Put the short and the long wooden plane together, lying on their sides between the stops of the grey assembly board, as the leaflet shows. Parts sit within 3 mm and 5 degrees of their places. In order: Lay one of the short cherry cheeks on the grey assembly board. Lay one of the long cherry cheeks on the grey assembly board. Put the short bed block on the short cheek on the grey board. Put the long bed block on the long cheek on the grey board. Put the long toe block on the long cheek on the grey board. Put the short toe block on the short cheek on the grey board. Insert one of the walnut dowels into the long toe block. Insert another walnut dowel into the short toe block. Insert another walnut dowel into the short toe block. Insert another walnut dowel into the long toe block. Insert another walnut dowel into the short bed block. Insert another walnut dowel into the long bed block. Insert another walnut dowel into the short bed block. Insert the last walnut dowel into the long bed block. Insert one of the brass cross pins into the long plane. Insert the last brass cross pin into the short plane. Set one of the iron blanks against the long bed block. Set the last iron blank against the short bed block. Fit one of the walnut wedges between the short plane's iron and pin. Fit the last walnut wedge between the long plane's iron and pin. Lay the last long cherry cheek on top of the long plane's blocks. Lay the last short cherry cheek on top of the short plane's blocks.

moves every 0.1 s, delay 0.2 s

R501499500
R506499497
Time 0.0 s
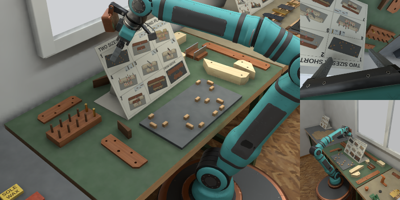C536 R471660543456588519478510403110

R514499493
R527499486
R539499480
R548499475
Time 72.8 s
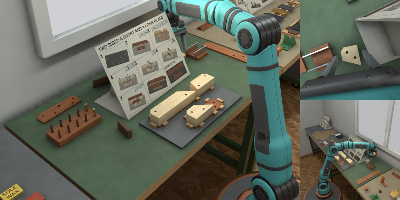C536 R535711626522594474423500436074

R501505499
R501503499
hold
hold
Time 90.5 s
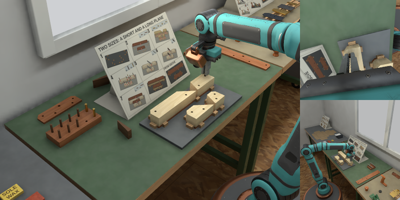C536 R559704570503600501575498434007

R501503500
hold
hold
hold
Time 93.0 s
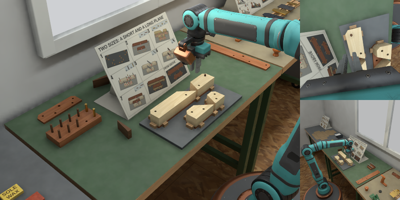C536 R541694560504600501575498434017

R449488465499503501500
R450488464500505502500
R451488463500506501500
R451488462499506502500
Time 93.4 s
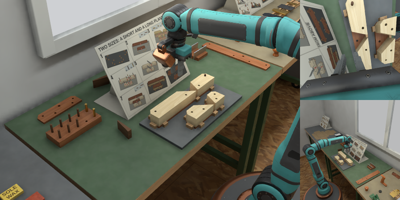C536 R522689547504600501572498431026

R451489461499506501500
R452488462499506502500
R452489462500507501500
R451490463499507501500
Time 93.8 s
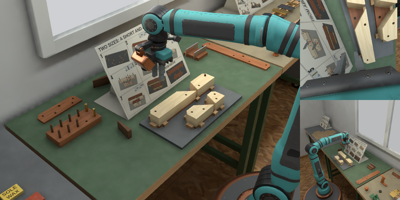C536 R504685534503600500567498426026

R448492465499506501500
R446494469499506502500
R444496473500506502500
R442499478500507501500
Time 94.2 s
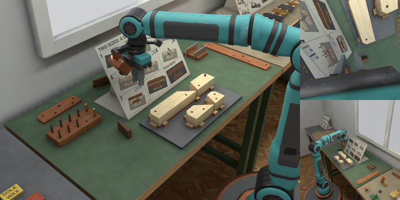C536 R485682521502600500560499420026

R440502483500507501500
R439506490500506501500
R440508495500506502500
R440511498500505501500
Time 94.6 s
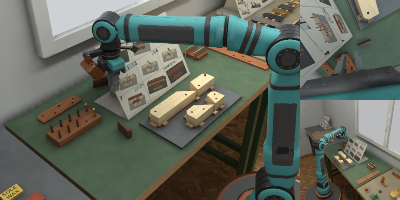C536 R463683514501600500553499415026

R441514500499505501500
R447520501
R456524501500502501500
R473524500
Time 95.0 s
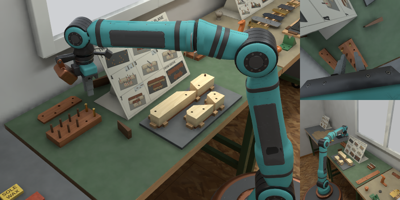C536 R440688514501600499548499412026

R488521500
R498512500
hold
hold
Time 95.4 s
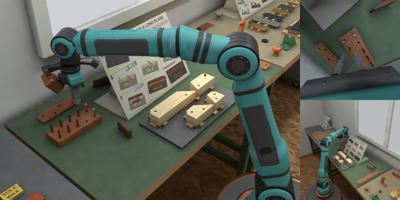C536 R433697514500600500548500412026

hold
R500499500
hold
R500499501
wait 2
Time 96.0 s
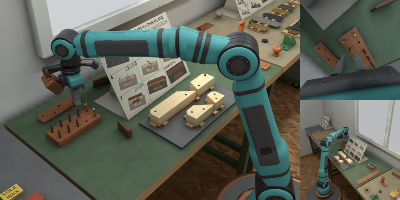C536 R433697514500600500548500412026

hold
R501504499
R501510499
R501516500
R501517500
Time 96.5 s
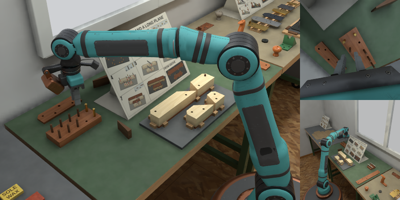C536 R433698514500600500548500412026

R502516500
R501513500
R501508500
R501505500
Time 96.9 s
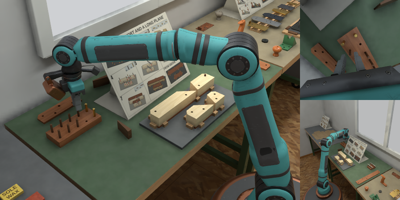C536 R433704514500600500548500412026

hold
hold
hold
R501498500500500500474
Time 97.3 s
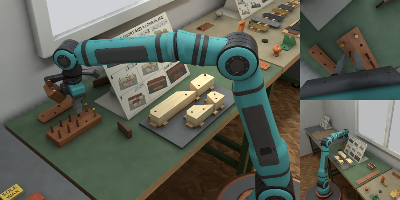C536 R433707514500600500548500412026

hold
hold
hold
hold
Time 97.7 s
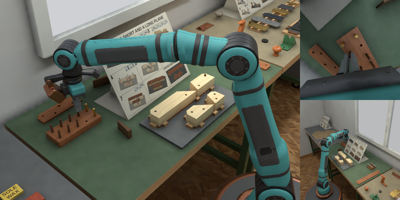C536 R433706514500600500548500412007

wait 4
R502499499
hold
hold
hold
R501489500
R502479500
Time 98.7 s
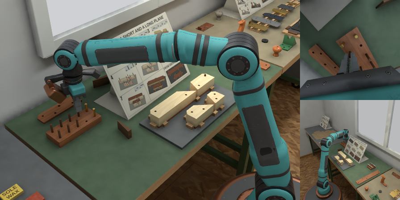C536 R433707514500600500548500412007

R506466500
R514460499
R527458499
R540462499
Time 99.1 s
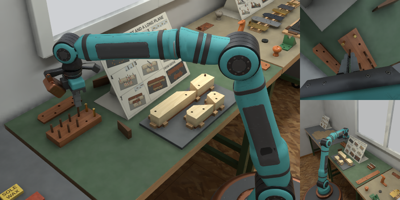C536 R435696514500600500548500412007

R551468500
R556474500
R558481502
R559487505
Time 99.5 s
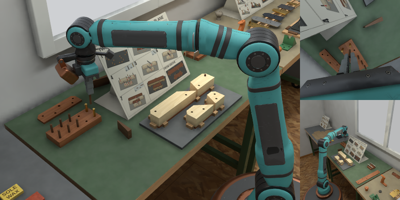C536 R452684514500600500548500412007

R560493508
R561497509
R561499511
R561500512
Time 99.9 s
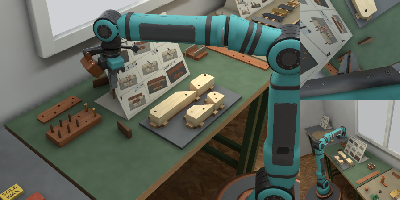C536 R474681516500600500548500412007

R560500513
R560500513
R560499513
R560499513
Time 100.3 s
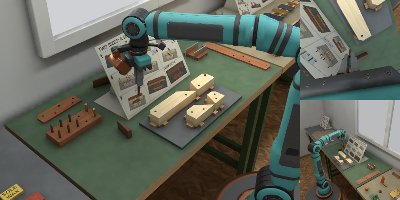C536 R496682521500600500548500412007

R560499513
R560499513
R560498514
R560498514
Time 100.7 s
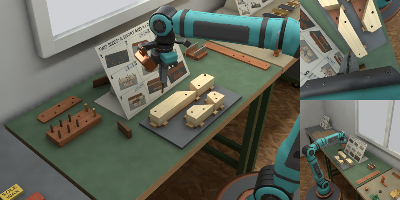C536 R518682526500600500548500412007

R560498514
R560499514
R560499514
R559499514
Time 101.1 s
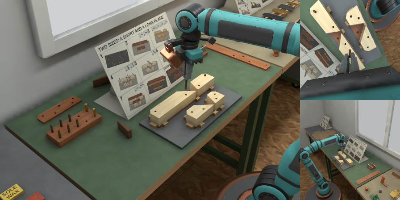C536 R540682531500600499548500412007

R553503512
R545508511
R530512507
R517514505
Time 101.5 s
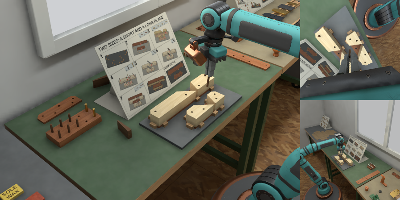C536 R560683536500600500548500412007

R506510502
hold
hold
hold
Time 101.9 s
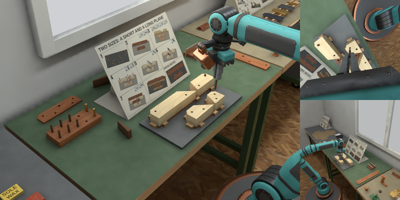C536 R564687537500600500548500412007

R501504500500500498500
R500509500499500497500
R500511500
R501510501
R501508500
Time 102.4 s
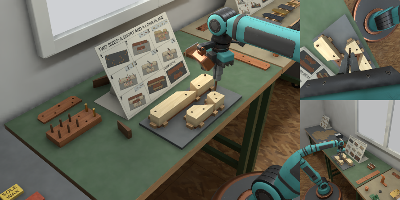C536 R564689537503600499548498412007

R501508500
R501508500
R501510500
R501513500
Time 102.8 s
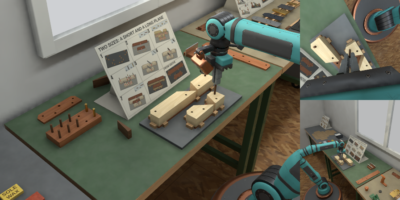C536 R564693537503600499548498412007

R501517499
R501517500
R501515500
R501511500
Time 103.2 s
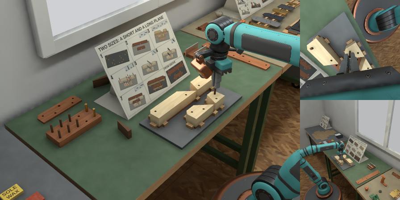C536 R564699537503600499548498412007

R501508500
R501506500
R501506500
R501505500
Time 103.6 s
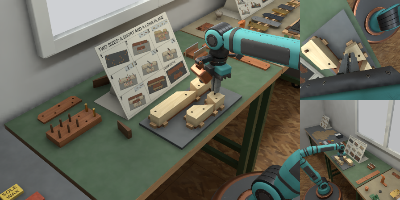C536 R564703537503600499548498412007

R501503500
hold
hold
hold
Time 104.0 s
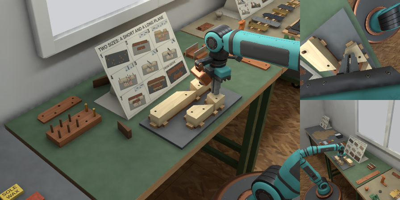C536 R564705537503600499548498412007

R501500500500500500510
hold
hold
hold
hold
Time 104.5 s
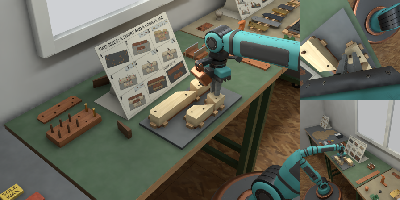C536 R564705537503600499548498412017

hold
R499489499
R497480498
R486473495
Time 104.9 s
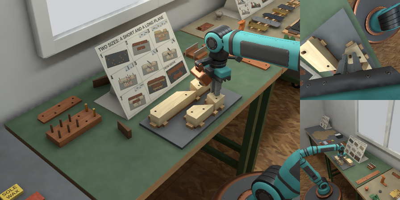C536 R564704537503600499548498412017

R473475492
R456481488
R446487485
R440493482
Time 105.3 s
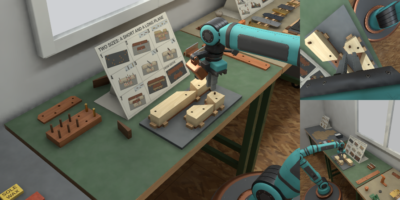C536 R555695534503600499548498412017

R439496481500500501509
R439497481
R439496482
R440496482
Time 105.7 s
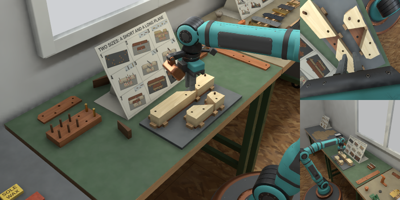C536 R533693528503600500548498412026

R440496481
R439496481500500502500
R439497481
R439497481
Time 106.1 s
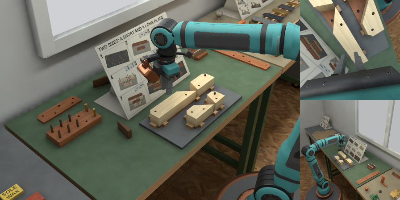C536 R510692521503600500548499412026

R439497482
R439496482
R439496482499500502500
R439496481
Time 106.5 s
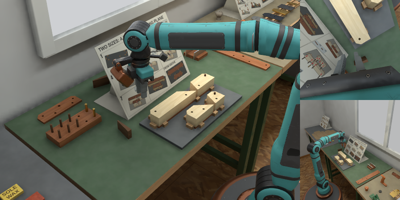C536 R487691515502600500548499412026

R439496481
R439497481
R440497482500500501500
R440497482
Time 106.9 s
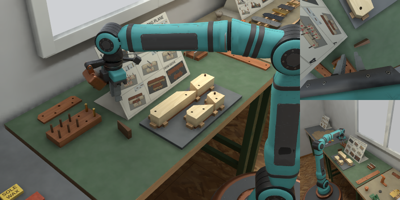C536 R464689508501600500548499412026

R441499482
R448506484
R457513487
R474518492
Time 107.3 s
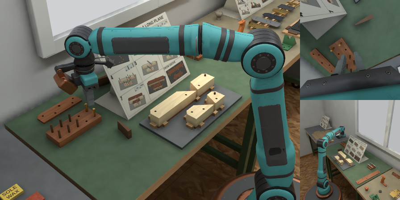C536 R442690501501600500548500412026

R487518496
R497512499
hold
R501499500500500501500
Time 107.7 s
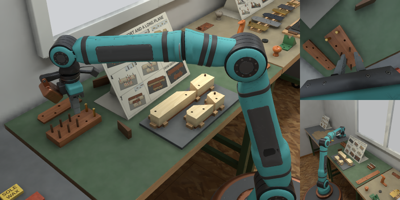C536 R435696499501600500548500412026

hold
R501499500
R501500500
R501505500
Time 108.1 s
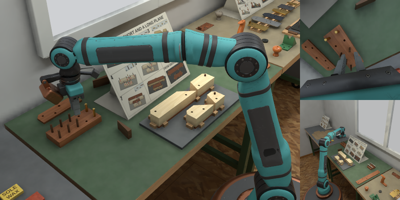C536 R435696499500600500548500412026

R501510500
R501516501
R501518501
R501517501
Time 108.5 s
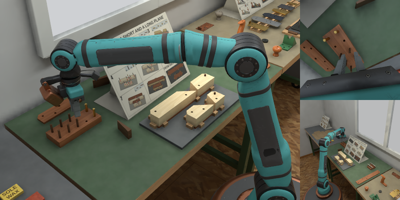C536 R435700499500600500548500412026

R501513500
R501509500
hold
R501501500
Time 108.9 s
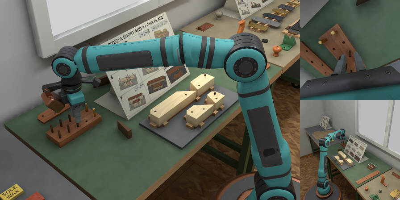C536 R435706499500600500548500412026

hold
R501499500500500500474
hold
hold
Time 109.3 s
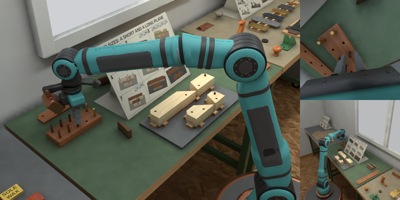C536 R435707499500600500548500412022

hold
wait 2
R501490500
R502480500
R506470501
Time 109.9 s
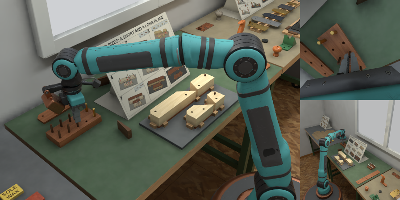C536 R435706499500600500548500412007

R513467503
R527470506
R541475510
R553483512
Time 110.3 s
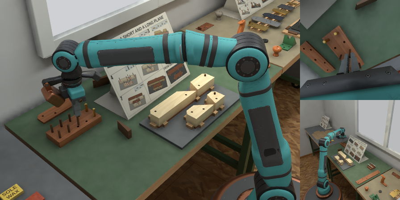C536 R438696500500600500548500412007

R558488513
R560492513
R560493514
R560492514
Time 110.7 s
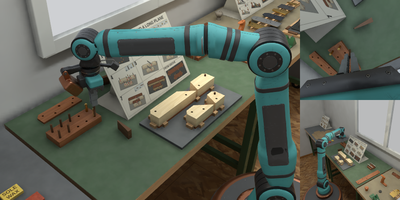C536 R457691504500600500548500412007

R559492514
R559492514
R560493514
R560493513
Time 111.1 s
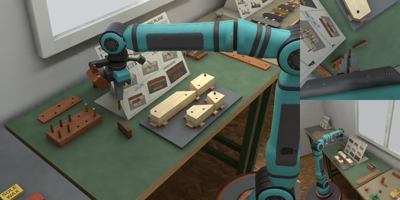C536 R479688509499600500548500412007

R560492513
R559492513
R559492514
R560493514
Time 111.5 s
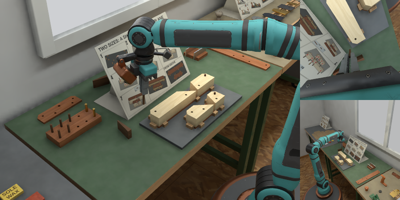C536 R501686515499600500548500412007

R560493513
R560493513
R560492513
R560492514
